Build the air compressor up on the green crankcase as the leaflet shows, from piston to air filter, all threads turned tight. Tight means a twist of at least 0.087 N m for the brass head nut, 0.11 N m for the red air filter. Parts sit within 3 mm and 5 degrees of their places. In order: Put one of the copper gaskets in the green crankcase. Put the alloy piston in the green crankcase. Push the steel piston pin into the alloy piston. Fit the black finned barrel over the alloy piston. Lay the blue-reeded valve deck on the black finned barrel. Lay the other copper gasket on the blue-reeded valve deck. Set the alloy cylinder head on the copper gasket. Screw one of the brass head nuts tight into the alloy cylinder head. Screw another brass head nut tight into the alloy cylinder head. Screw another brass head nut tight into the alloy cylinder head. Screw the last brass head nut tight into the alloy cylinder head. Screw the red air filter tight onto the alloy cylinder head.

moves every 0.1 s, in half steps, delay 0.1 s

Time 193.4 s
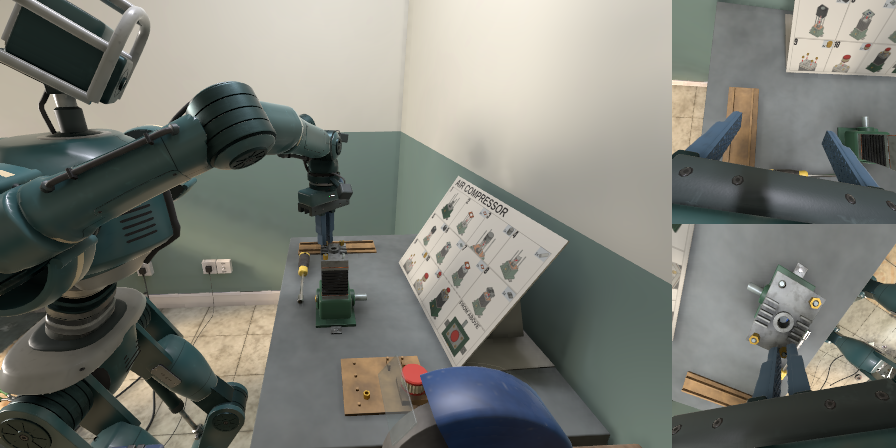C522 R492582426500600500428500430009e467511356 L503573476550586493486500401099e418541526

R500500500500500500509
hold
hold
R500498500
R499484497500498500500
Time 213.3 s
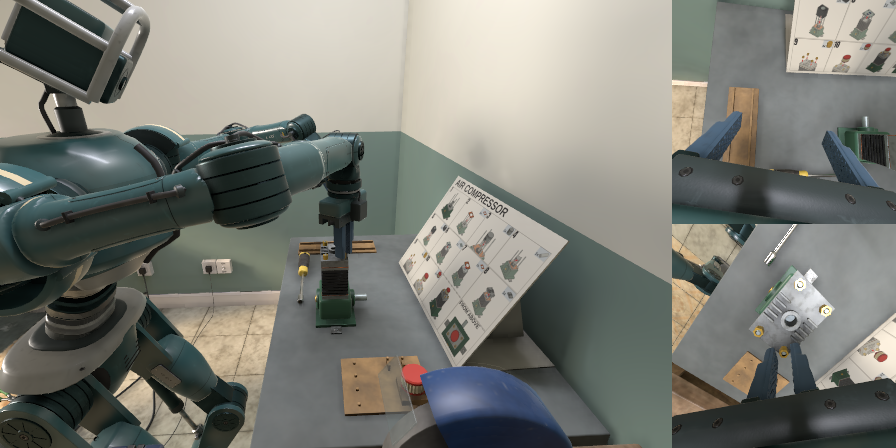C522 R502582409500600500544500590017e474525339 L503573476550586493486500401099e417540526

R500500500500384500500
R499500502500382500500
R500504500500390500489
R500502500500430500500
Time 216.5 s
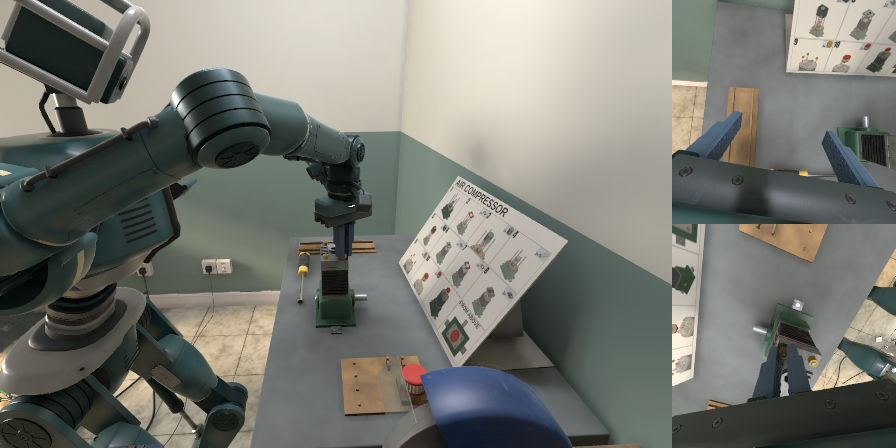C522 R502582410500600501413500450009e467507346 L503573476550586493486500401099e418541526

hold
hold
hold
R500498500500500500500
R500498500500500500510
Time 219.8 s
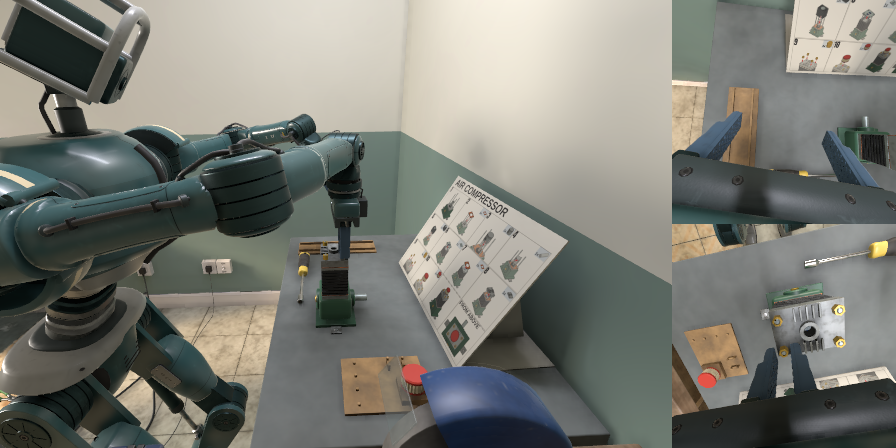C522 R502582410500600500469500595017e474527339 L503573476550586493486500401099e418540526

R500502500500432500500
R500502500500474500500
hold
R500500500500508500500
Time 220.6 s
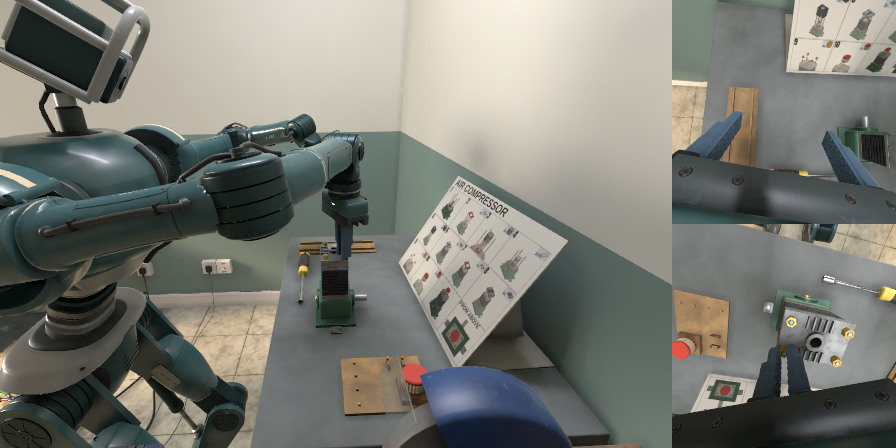C522 R502582410500600500463500593009e475527339 L503573476550586493486500401099e417540526

R500500500500618500500
R500500500500618500500
R500500500500618500500
R499500502500618500500
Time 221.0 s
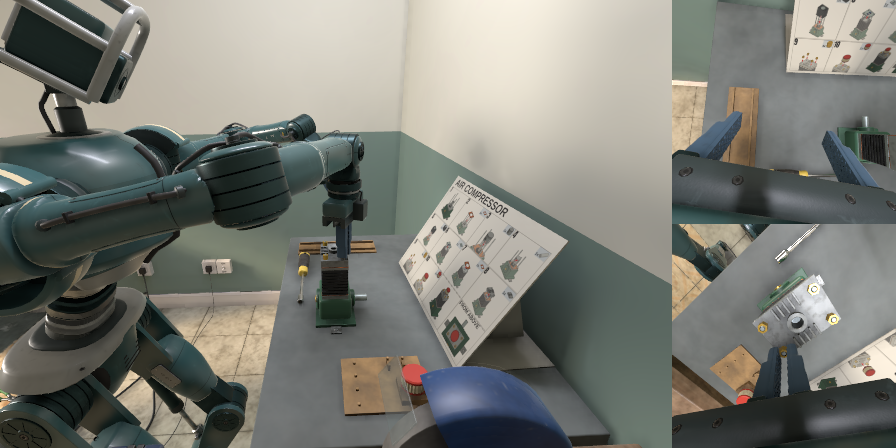C522 R502582409500600500556500583009e474524340 L503573476550586493486500401099e417540526

R499500502500618500500
R499500502500618500500
R499500502500618500500e494480504
R499500502500618500500
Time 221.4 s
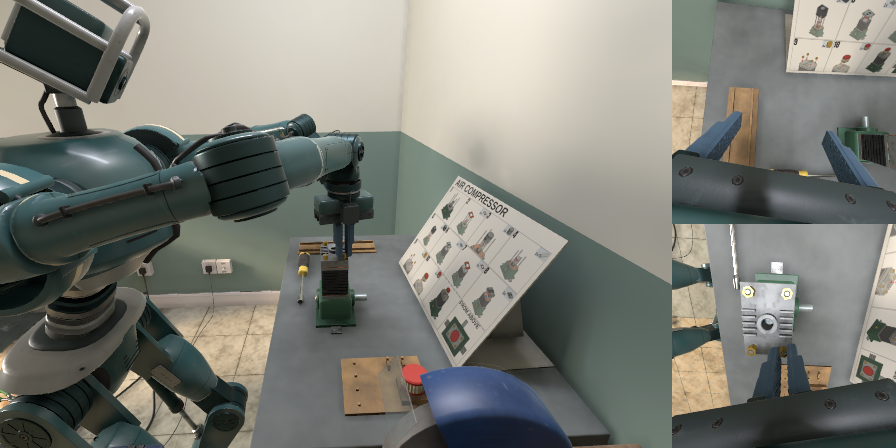C522 R502582409500600500598500521009e473522340 L503573476550586493486500401099e418540526

R499500502500618500500
R501500503500618500500
R501500503500618500500
R502500501500616500500e493478508
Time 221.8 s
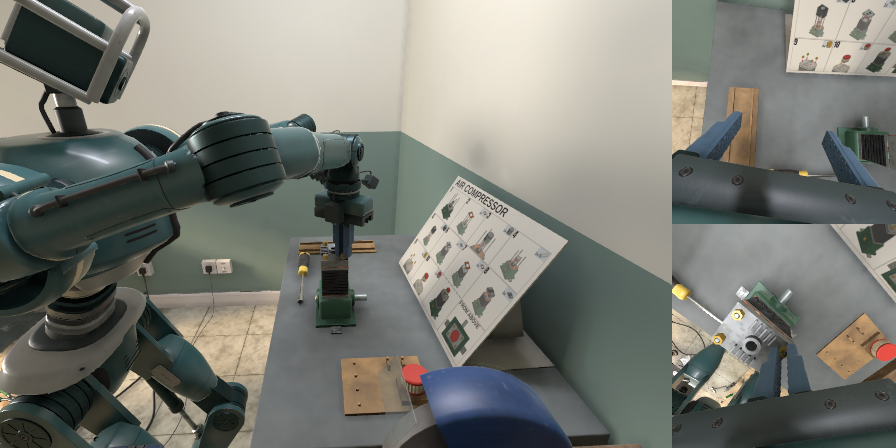C522 R502582409500600500572500430009e472517341 L503573476550586493486500401099e418541526

R502500501500618500500
R502500501500618500500
R502500501500618500500
R502500501500618500500
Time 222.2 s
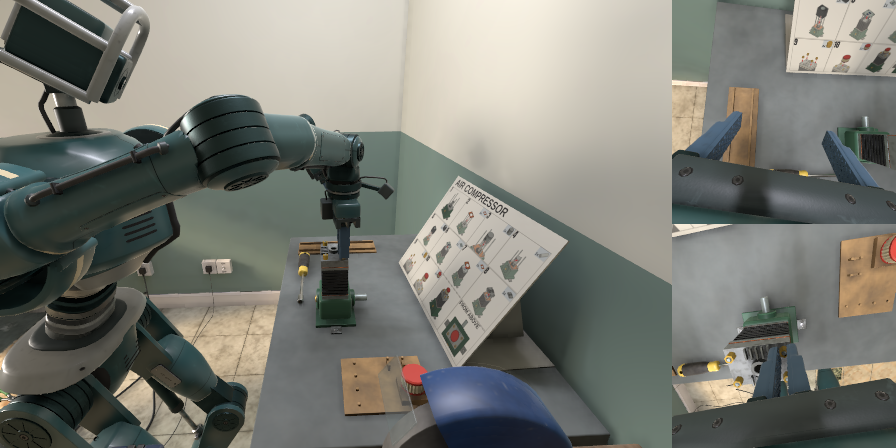C522 R502582410500600500492500400009e470513343 L503573476550586493486500401099e417540526

R502500501500618500500
R502500501498618499500e485472516
R502500501497616501500
R500500500500610500500
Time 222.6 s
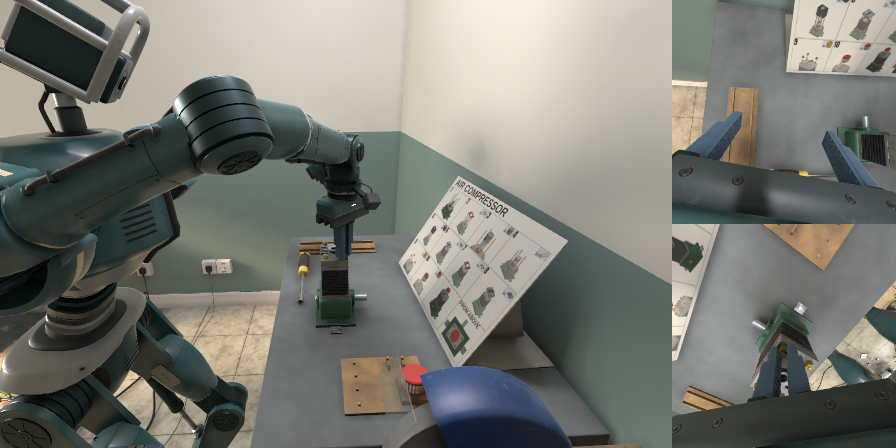C522 R502582410500600500426500433009e468509345 L503573476550586493486500401099e417540526

R500500500500570500500
hold
hold
R500500500500500500500
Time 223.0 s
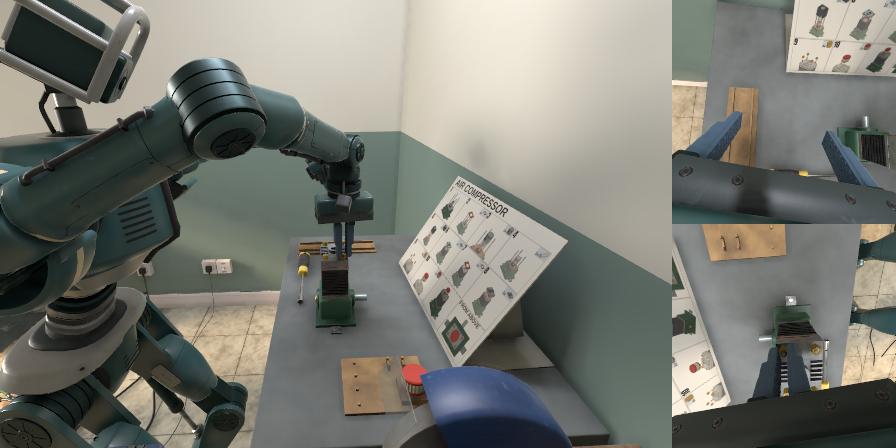C522 R502582410500600500402500480009e467506347 L503573476550586493486500401099e417540526

hold
hold
R500500500500500500508
hold
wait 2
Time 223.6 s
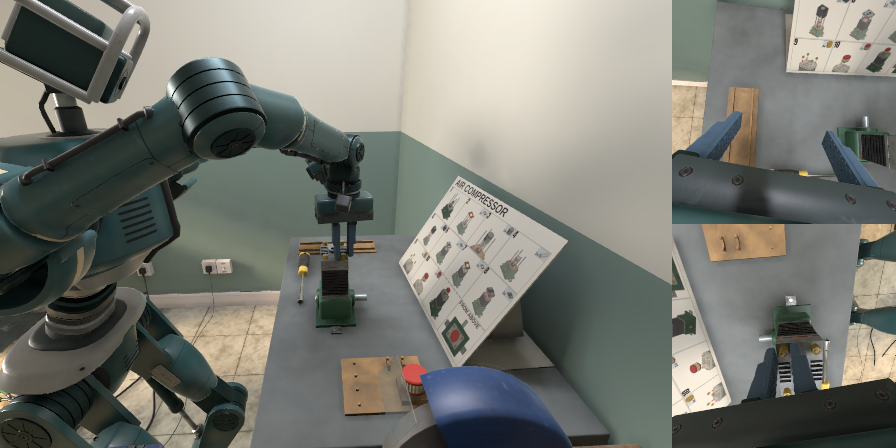C522 R502582410500600500402500480017e467506347 L503573476550586493486500401099e417540526

R500500500500492500500
R500498500500452500500
R500498500500408500500
R501500498500386500500
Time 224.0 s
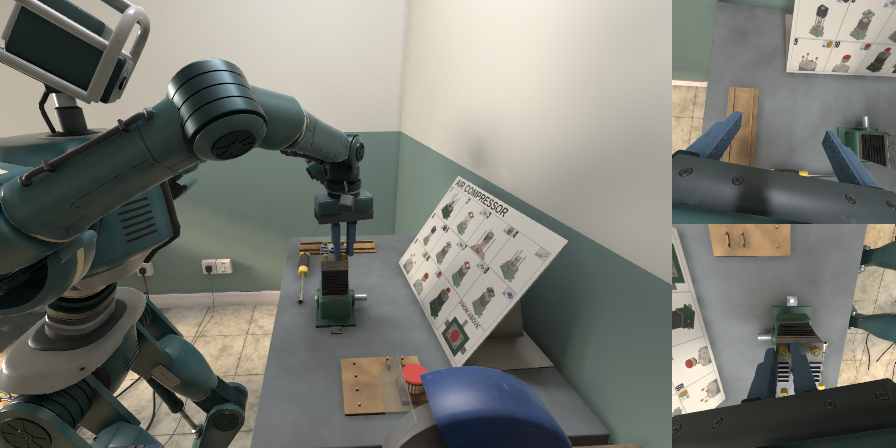C522 R502582410500600500406500466017e467507346 L503573476550586493486500401099e417540526

R500500500500380500500
R500500500500382500500
R500500500500384500500
R502500501503382499500e507516492
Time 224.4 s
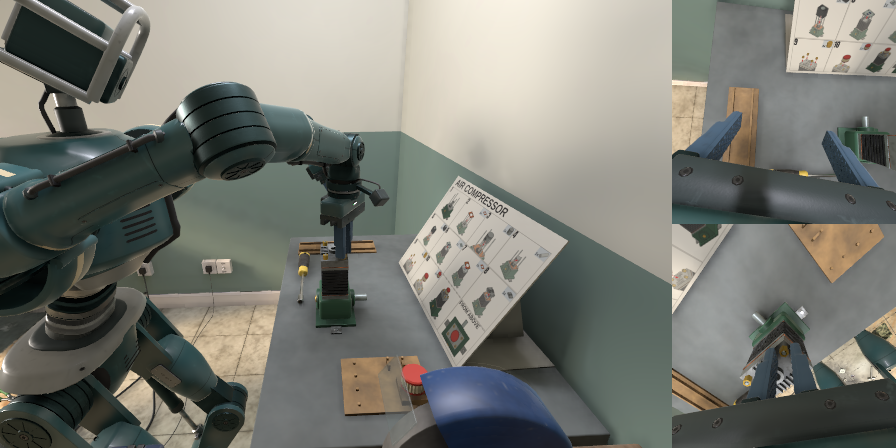C522 R502582410500600500464500407017e470512343 L503573476550586493486500401099e417540526

R500500500502382501500
R500500500500382500500
R500500500500382500500
R500500500503382499500
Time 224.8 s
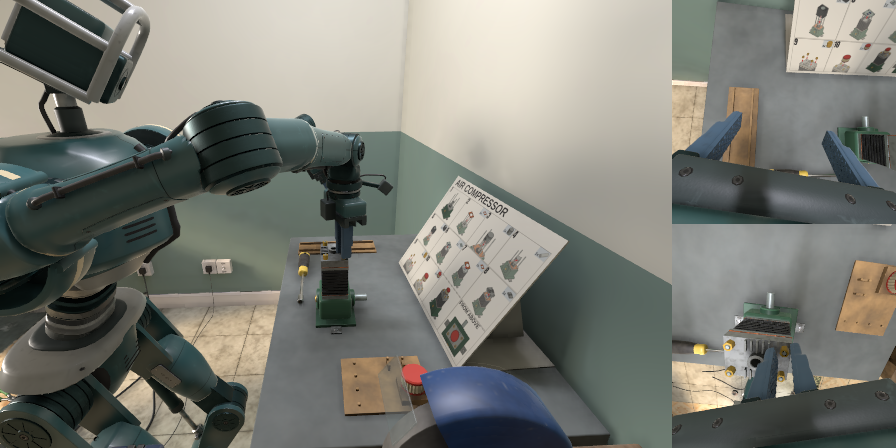C522 R502582410500600500548500412017e471516342 L503573476550586493486500401099e417541526

R500502500502382501500
R500500500500382500500
R500500500500382500500
R500500500501382498500e503510497
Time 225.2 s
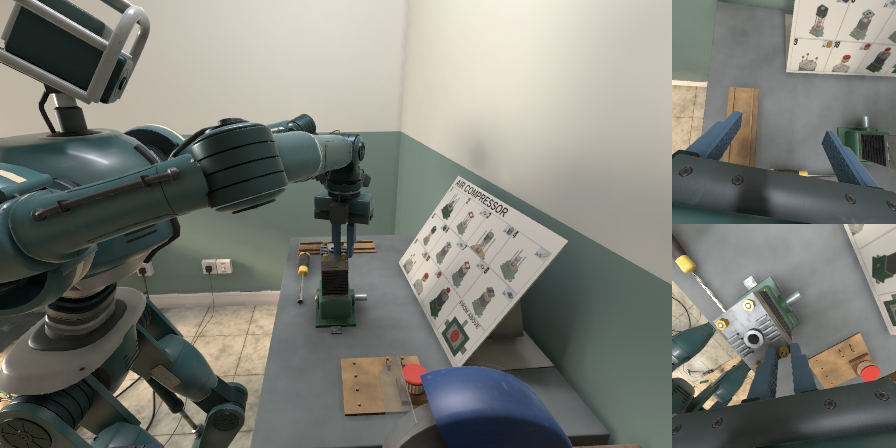C522 R502582410500600500598500481017e473521340 L503573476550586493486500401099e417540526

R500502500501382498500
R500500500500384500500
R500500500500382500500
R500500500502380501500
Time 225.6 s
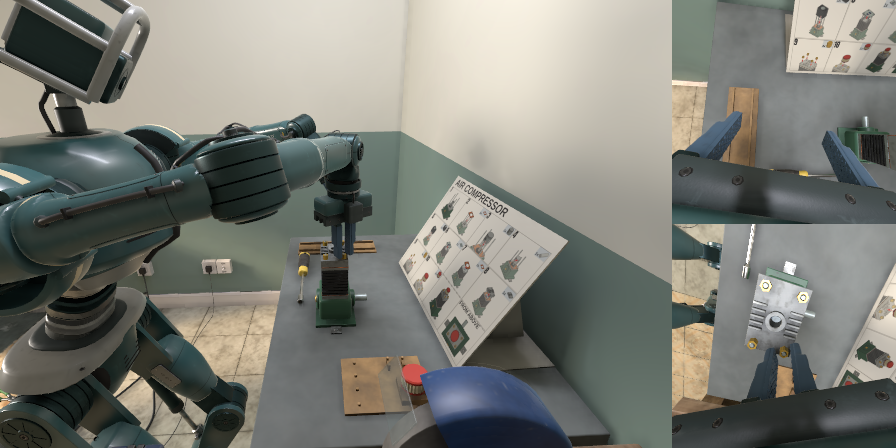C522 R502582410500600500571500571017e474524339 L503573476550586493486500401099e417540526

R500500500500382500500
R500500500500384500500
R500500500500382500500e502508501
R500502500500380500500
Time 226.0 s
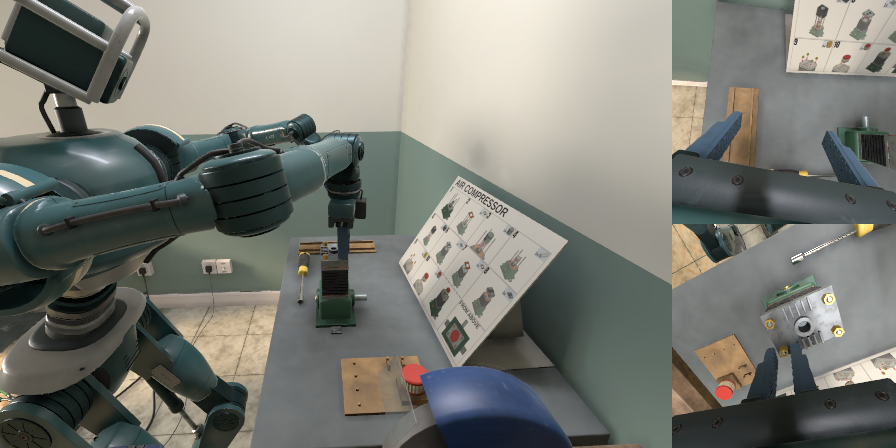C522 R502582410500600500492500600017e474527339 L503573476550586493486500401099e417540526

R500502500500388500483
R500502500500432500500
R500500500500476500500
hold
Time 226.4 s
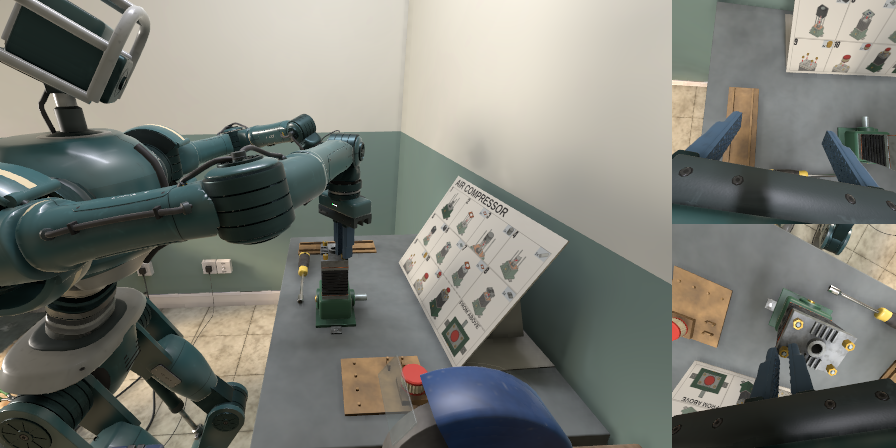C522 R502582410500600500434500575010e475529339 L503573476550586493486500401099e417540526

R500500500500508500500
R500500500500548500500
R500500500500592500500
R500500500500614500500e499486504
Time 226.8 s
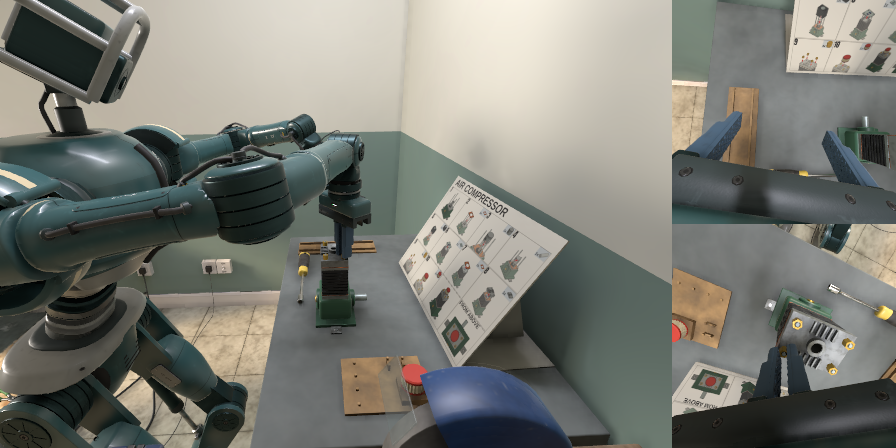C522 R502582410500600500453500588009e475528339 L503573476550586493486500401099e417540526

R500500500500618500500
R500500500500618500500
R500500500499618502500
R500500500499620502500e496482505
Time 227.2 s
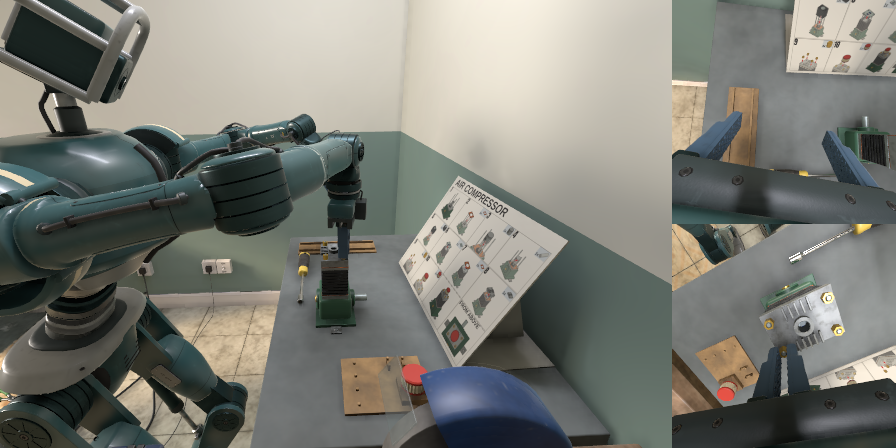C522 R502582410500600500526500597009e474526339 L503573476550586493486500401099e417540526

R499500502500618500500
R499500502498616499500
R499500502500616500500
R499500502500618500500
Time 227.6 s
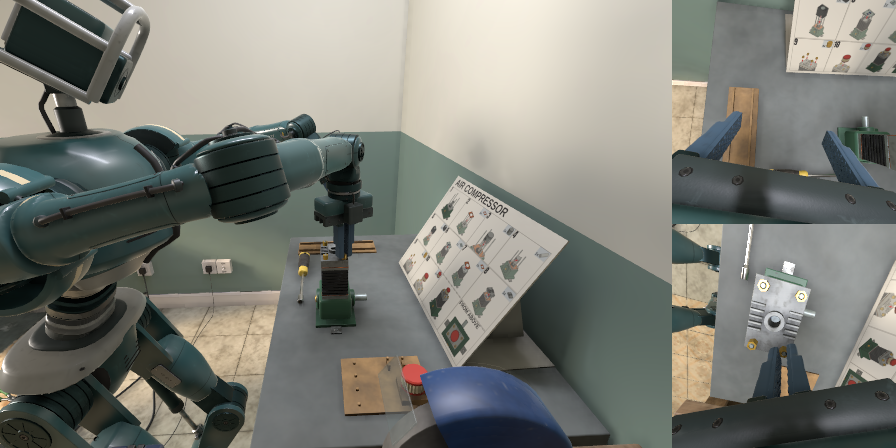C522 R502582409500600500591500542009e473522340 L503573476550586493486500401099e418541526

R499500502500618500500
R499500502500620500500
R501500503500618500500e493478508
R501500503500618500500
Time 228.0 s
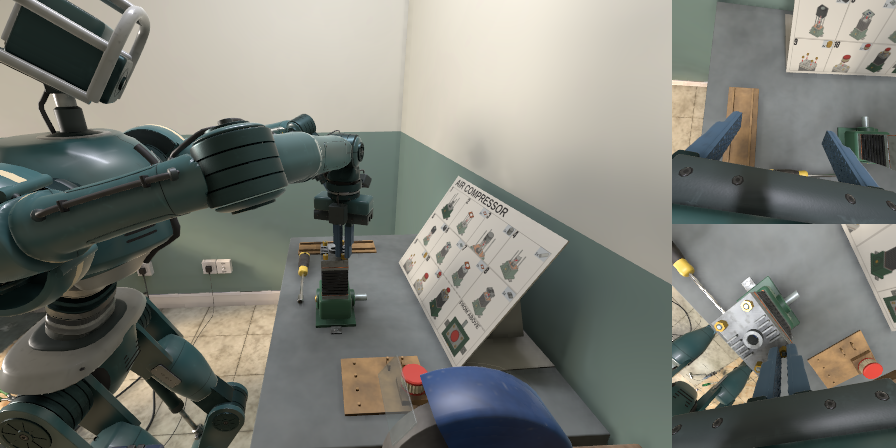C522 R502582409500600500590500457009e473520340 L503573476550586493486500401099e418540526

R501500503500618500500
R502500501500618500500
R502500501500618500500
R502500501500618500500
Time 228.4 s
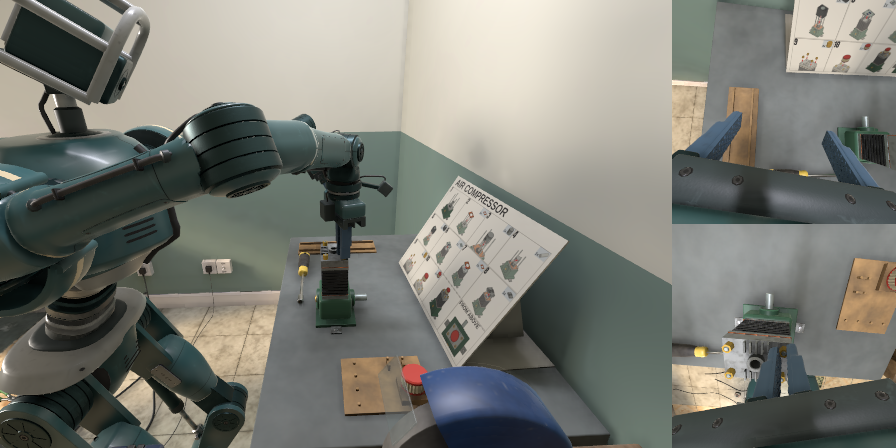C522 R502582410500600500525500403009e471515342 L503573476550586493486500401099e418541526

R502500501499618502500e490474515
R502500501499618502500
R502500501498610499500
R502500501498570499500
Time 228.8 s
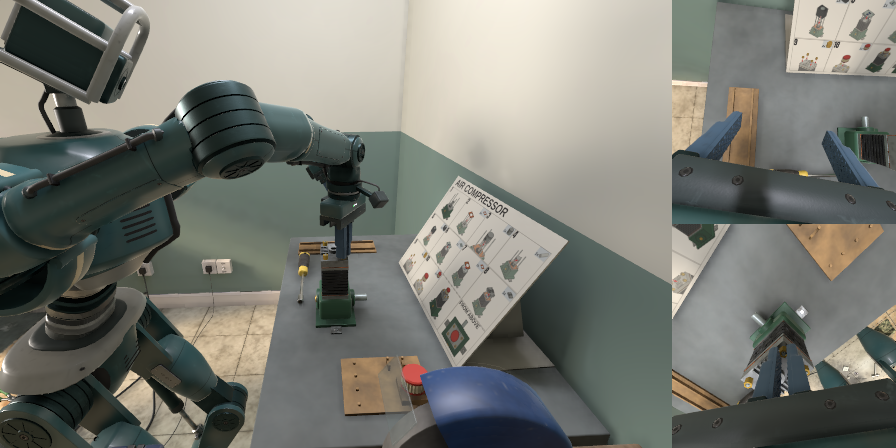C522 R502582410500600500434500425009e468509345 L503573476550586493486500401099e418540526

hold
R502500501500506500500
hold
hold
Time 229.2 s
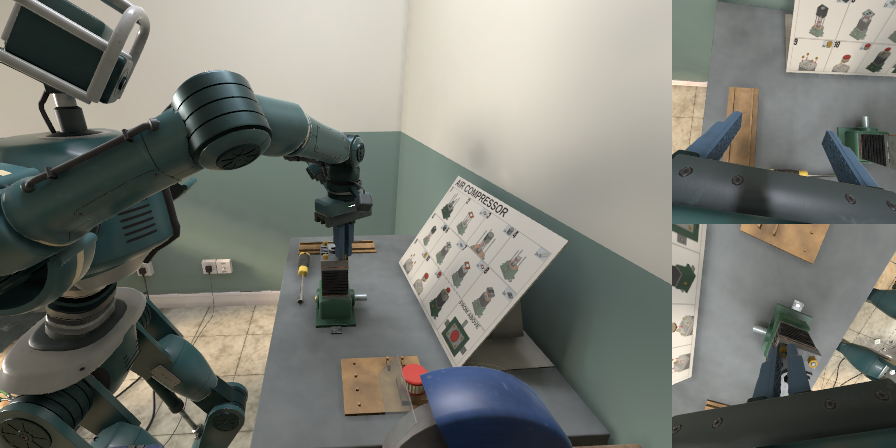C522 R502582410500600500420500440009e468509345 L503573476550586493486500401099e417540526

R500500500500500500510
R500500500500500500509
hold
hold
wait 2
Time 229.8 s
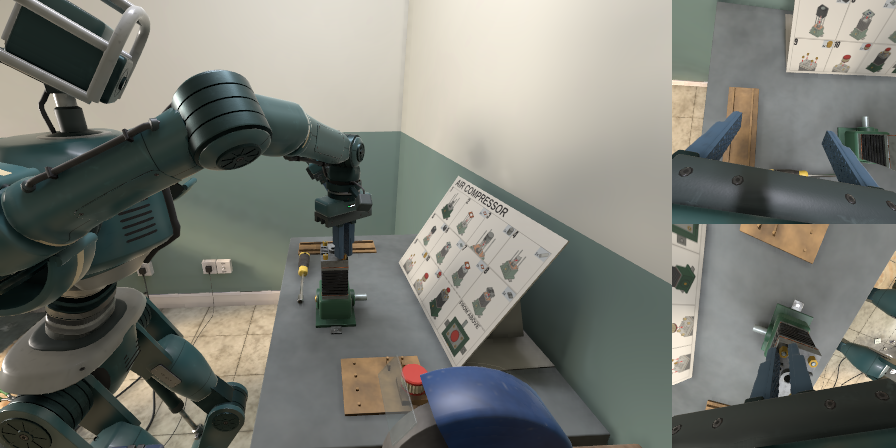C522 R502582410500600500420500440017e468509345 L503573476550586493486500401099e417540526

R500496500
R501482498500498500500
R504468495500494500540
R511476483500476500540
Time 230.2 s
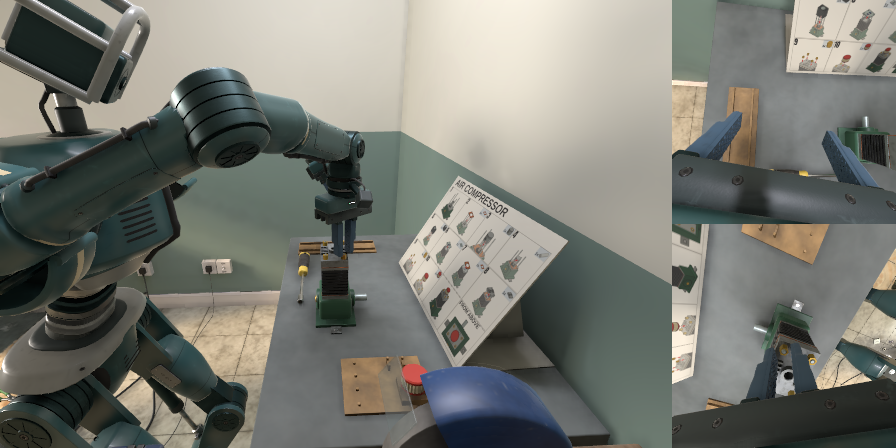C522 R502580409500600500421500439018e468508345 L503573476550586493486500401099e417540526

R517494468500454500540
R526514450500432500500
R533524438502414501500
R536528430502404501500
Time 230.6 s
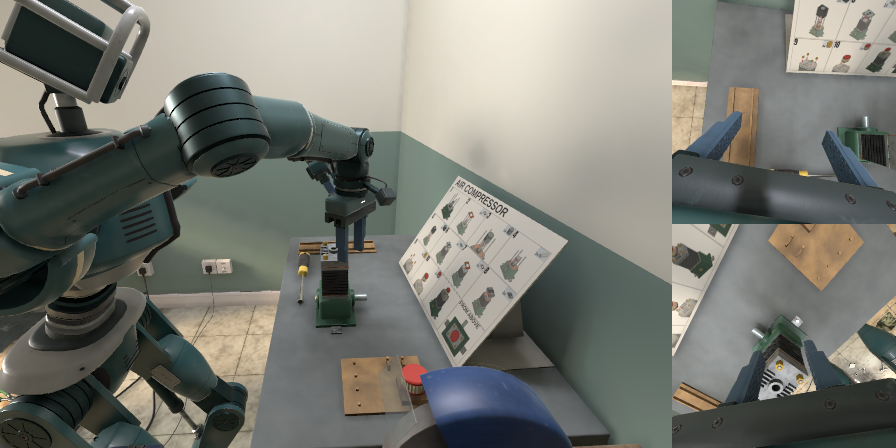C522 R507580400500600500458500409057e470511336 L503573476550586493486500401099e417540526

R536528430500404500500
R535528432501404498500
R538528431501402498500
R538528431500402500500
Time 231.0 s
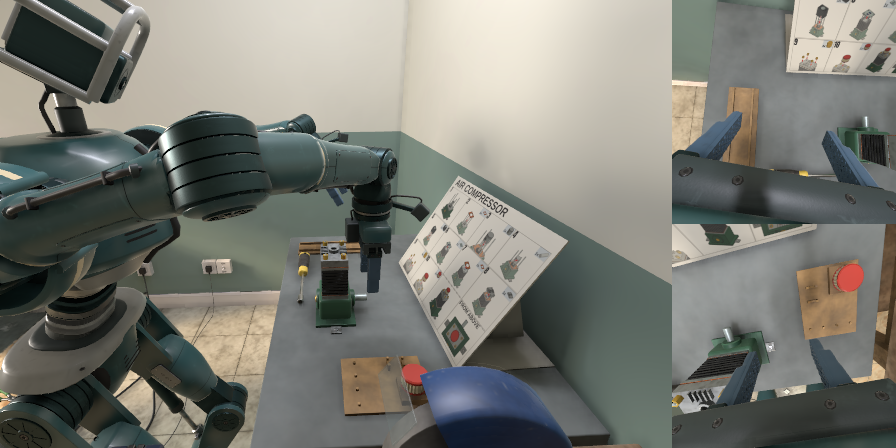C522 R514585387500600500518500402061e471517327 L503573476550586493486500401099e417540526

R538528431500402500500
R536528430500402500500e499526465
R536526430501402498500e498524467
R538526431501402498500e497524471
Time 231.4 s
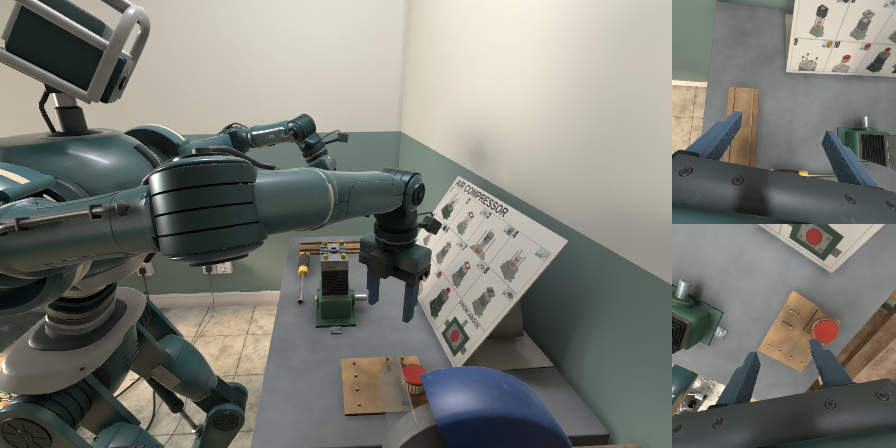C522 R522591372500600500579500439061e471524319 L503573476550586493486500401099e417540526

R535530432500404500500
R532534440500416500500
R525538454500434500500
R515538472500458500500
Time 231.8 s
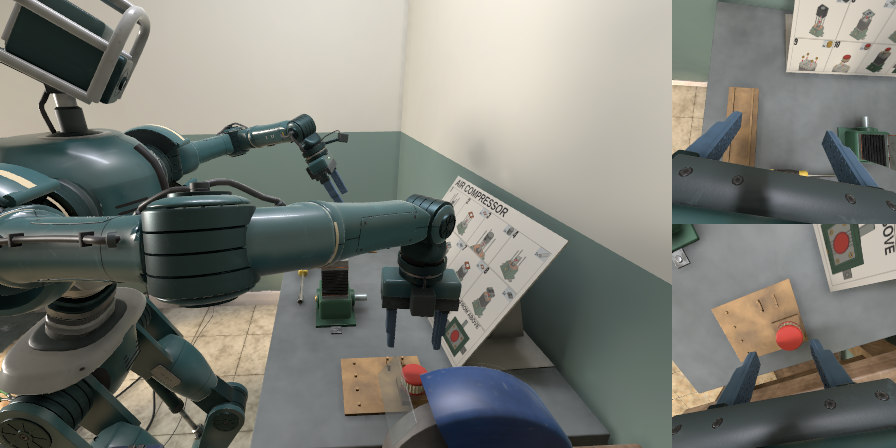C522 R530598358500600500600500498061e471530313 L503573476550586493486500401099e417541526

R506534490500482500500
R501520498
hold
R500500500
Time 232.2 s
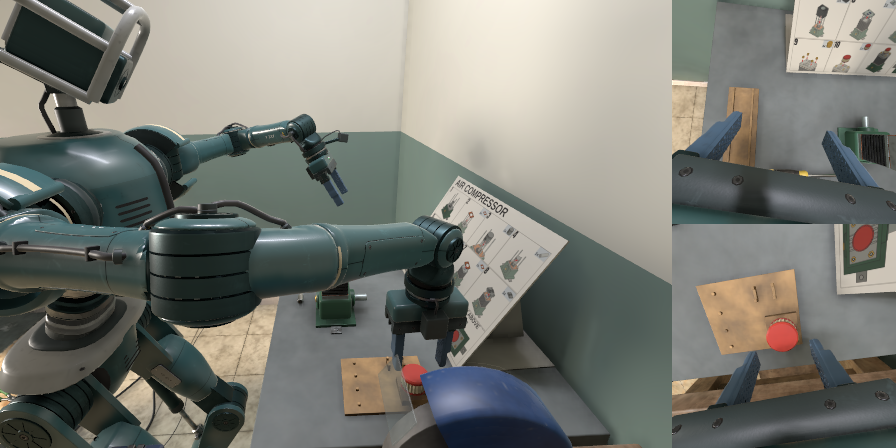C522 R531604356499600500599501512061e471535313 L503573476550586493486500401099e417540526

hold
R499502502
R500516506
R497530512
R498540510
R500542506499500497500
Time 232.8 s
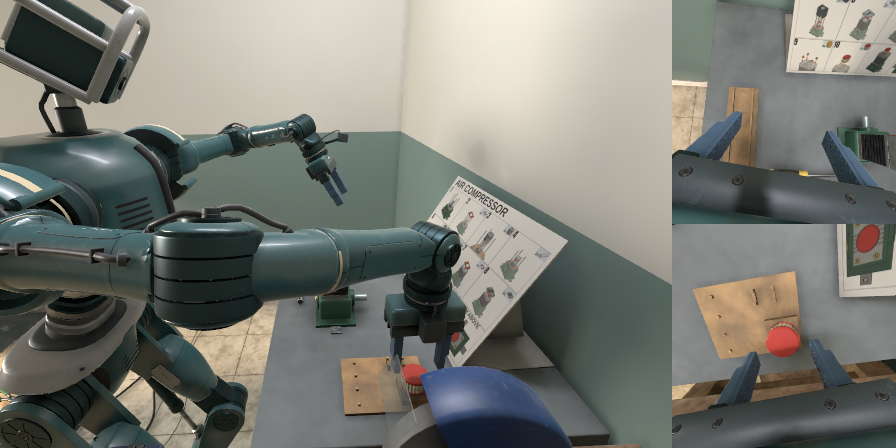C522 R531607357499600500599501512061e472536314 L503573476550586493486500401099e417541526

R499538502
R499530502
R500518500
hold
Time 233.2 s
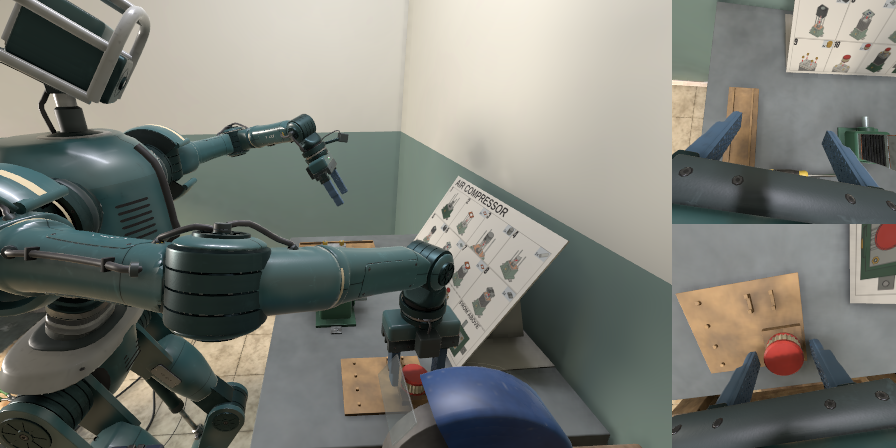C522 R531616358500600500599500512061e472541315 L503573476550586493486500401099e418541526

hold
R500500500500500500478
hold
hold
hold
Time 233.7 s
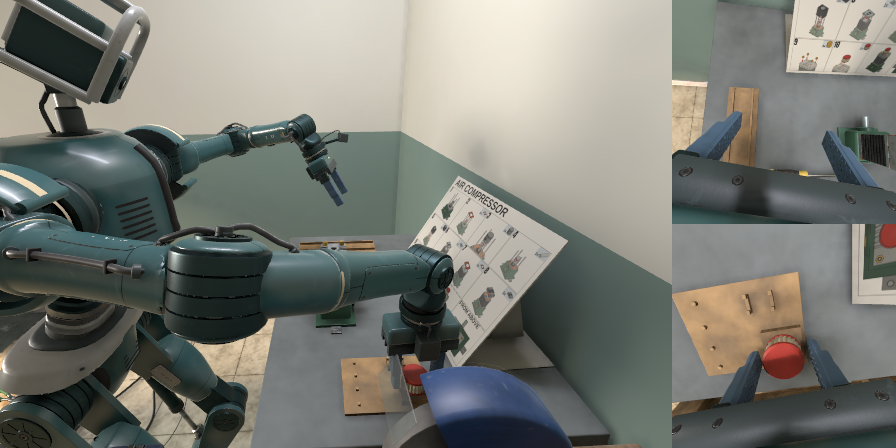C522 R531616358500600500599500512047e472541315 L503573476550586493486500401099e418541526

hold
hold
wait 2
R500478500
R499456504500496500500
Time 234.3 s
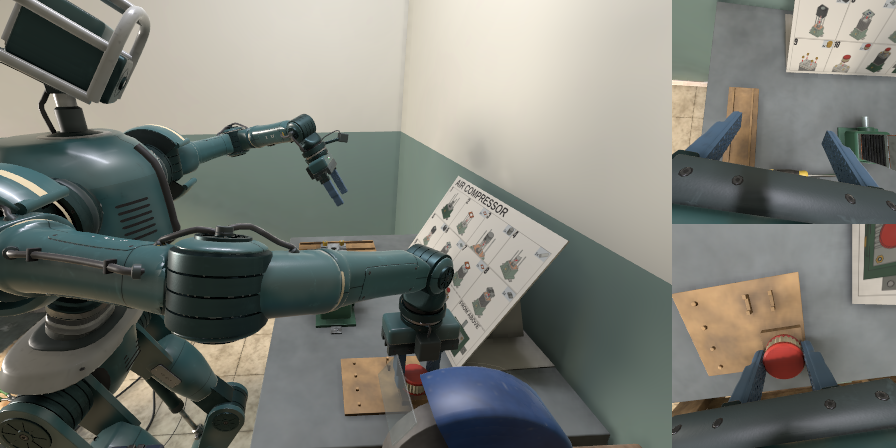C522 R531615358500600500599500512043e472541315 L503573476550586493486500401099e417541526

R492434516500480500500
R484424530500462500500
R476420549500442500500
R469424563501426503500
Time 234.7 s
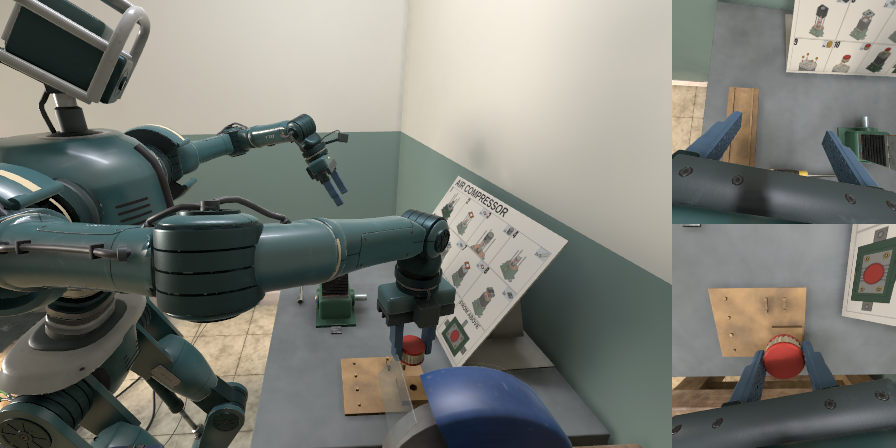C522 R528599364501600500593499537043e472532314 L503573476550586493486500401099e418541526

R466426570499418502500e502462529
R466428570500418500500e504462534
R465430572500418500500e501466535
R465434572502418501500
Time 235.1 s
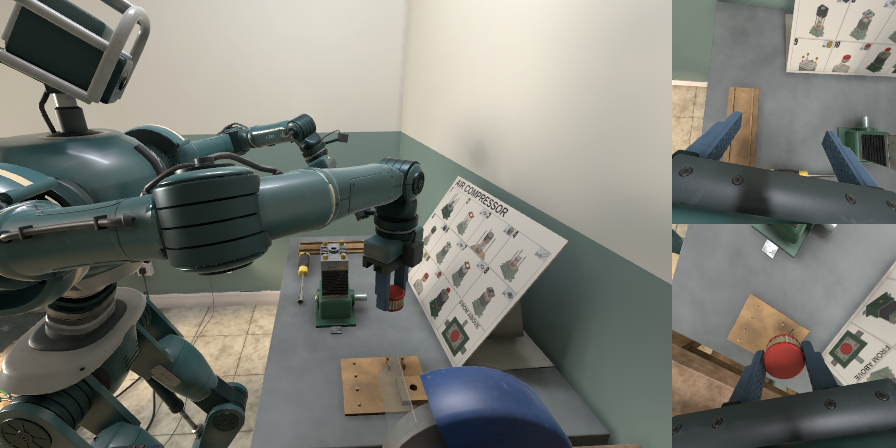C522 R521585377501600500561500579043e472526319 L503573476550586493486500401099e418541526

R464444576500418500500
R460454579499418502500
R458464584499418502500
R457472588500418500500
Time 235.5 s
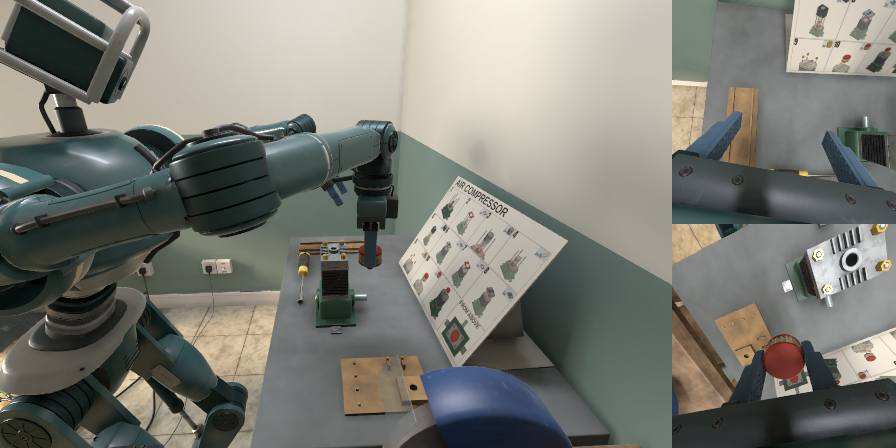C522 R511573396500600500496500600043e473521332 L503573476550586493486500401099e418541526

R456482590501418498500
R456488590502420501500
R460496579502432501500
R469500563500446500500
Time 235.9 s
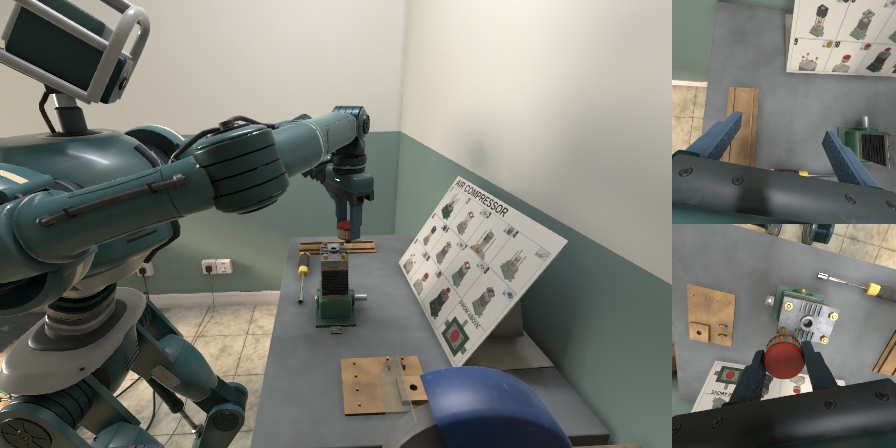C522 R503570413500600500447500585043e473521342 L503573476550586493486500401099e418541526

R480512539500466500500
R490520520500482500500
R498516506
hold
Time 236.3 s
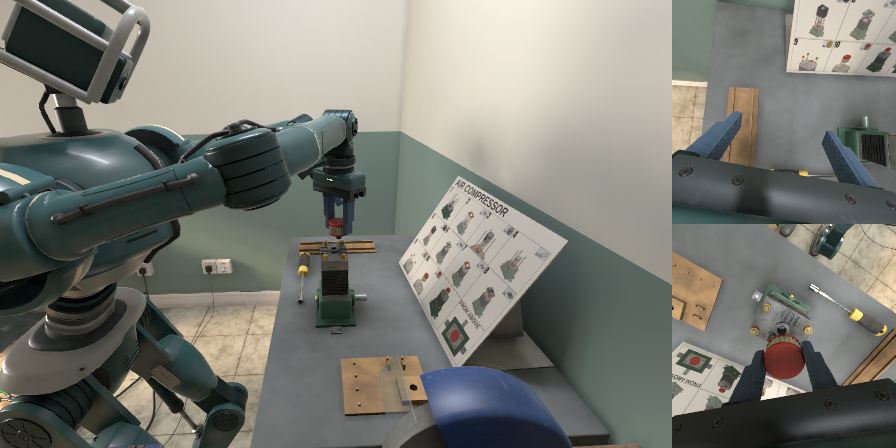C522 R499573420500600500429500570043e472523350 L503573476550586493486500401099e418541526

hold
hold
R499502497
R495504496
R494506493
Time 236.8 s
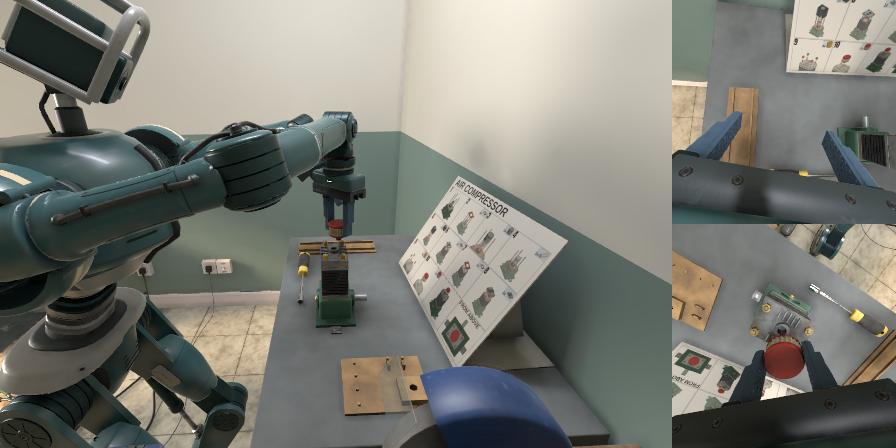C522 R499573420500600500429500571043e473523350 L503573476550586493486500401099e418541526

R494506493e500494489
R493508495
R493506495
R492508493
